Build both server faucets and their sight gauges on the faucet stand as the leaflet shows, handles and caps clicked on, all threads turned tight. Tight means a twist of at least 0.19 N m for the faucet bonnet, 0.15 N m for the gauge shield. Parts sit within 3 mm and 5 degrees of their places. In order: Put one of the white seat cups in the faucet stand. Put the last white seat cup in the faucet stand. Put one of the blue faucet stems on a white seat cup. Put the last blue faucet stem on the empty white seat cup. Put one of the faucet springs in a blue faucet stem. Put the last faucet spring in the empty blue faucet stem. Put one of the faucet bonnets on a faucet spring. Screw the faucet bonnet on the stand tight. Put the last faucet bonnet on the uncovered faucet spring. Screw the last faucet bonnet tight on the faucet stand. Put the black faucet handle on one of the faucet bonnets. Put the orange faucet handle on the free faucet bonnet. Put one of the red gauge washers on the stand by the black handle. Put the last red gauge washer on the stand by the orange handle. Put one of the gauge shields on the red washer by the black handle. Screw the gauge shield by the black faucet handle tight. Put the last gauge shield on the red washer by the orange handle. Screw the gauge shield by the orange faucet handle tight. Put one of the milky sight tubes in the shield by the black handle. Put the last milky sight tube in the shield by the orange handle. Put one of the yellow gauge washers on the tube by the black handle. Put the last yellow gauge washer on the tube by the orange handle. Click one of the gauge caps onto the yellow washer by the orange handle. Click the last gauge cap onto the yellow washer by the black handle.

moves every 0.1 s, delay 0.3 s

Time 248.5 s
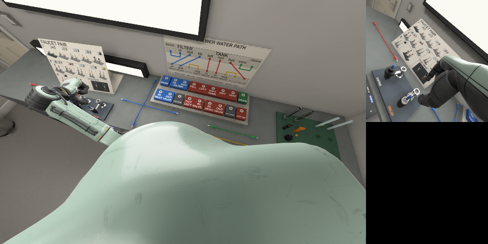C565 R370641352499598519480481596029t519523649i520590650m508553589r487548580e441636278

R579499497504520497500
R578499497504520497500
R578499497504520497500
R578499496504520497500
R578500496504520497500
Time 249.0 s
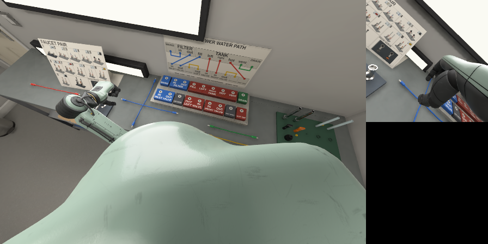C565 R413640350509596525514474596029t519523649i520590650m508553589r487548580e459649271

R578500495504520497500
R579501494504520497500
R578501494504521497500
R578501494504521497500
R578502493505521497500
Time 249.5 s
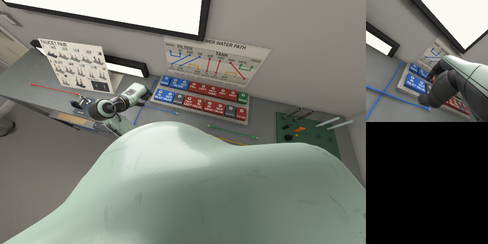C565 R456640347521594527546466582029t519523649i520590650m508553589r487548580e477657265

R578503491505521497500
R575503490504521498500
R570504491504520499500
R566504492503518500500
R561504491502516501500
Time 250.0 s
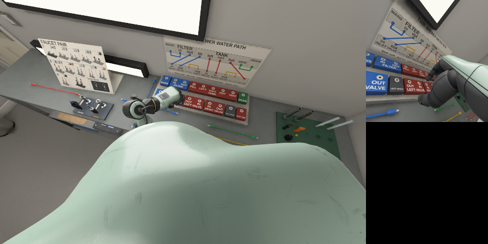C565 R499641342533591524572459556029t519523649i520590650m508553589r487548580e492660256

R557504491501516503500
R556504491501516504500
R556504491501516503500
R556504491501516503500
R556505490501516504500
